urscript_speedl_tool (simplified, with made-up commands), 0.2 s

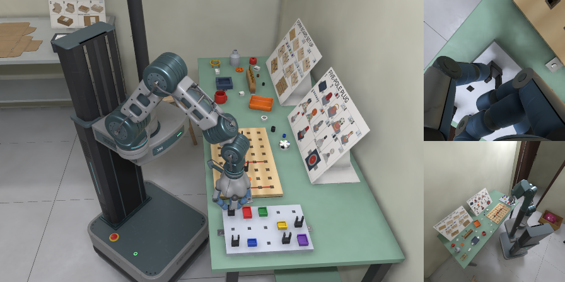R 72 973 770, 0 100 0, 100 0 7, 21, tips 0 -21 157, -15 0 129, 0 19 157, 23 0 97. Base. Camera 1042, 0 66 75, 100 -1 0

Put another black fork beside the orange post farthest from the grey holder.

speedl(in_tool([0.000, 0.000, 0.000, 0.00, 0.00, 0.00]), a=5)
rq_move(246)
set_thumb([0.000, 0.012, -0.002])
set_index([0.000, 0.000, 0.000])
set_middle([0.000, 0.000, 0.000])
set_ring([0.000, 0.000, 0.000])
set_base([0.000, 0.000, 0.00])
